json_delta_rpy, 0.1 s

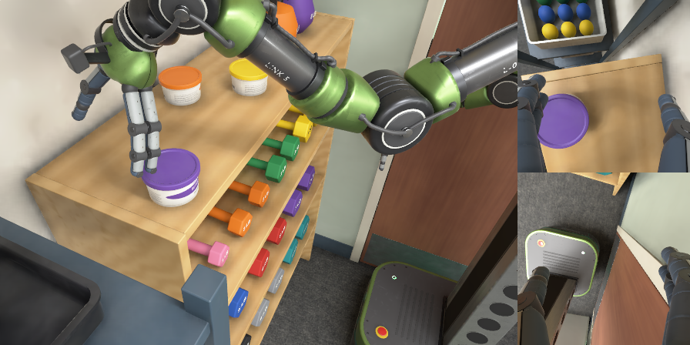R 361 -221 804, 2 1 -100, 33 -94 0, 126, tips 0 -75 146, 12 74 147, -12 74 147. L 679 668 1355, 21 32 -92, 96 -26 13, 126, tips 0 75 145, 12 -74 147, -12 -74 147. Camera 319 974 1672, 30 -69 -66, -91 -42 2

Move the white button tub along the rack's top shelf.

{"left": {"position": {"x": -10.2, "y": -5.3, "z": 4.4}}}
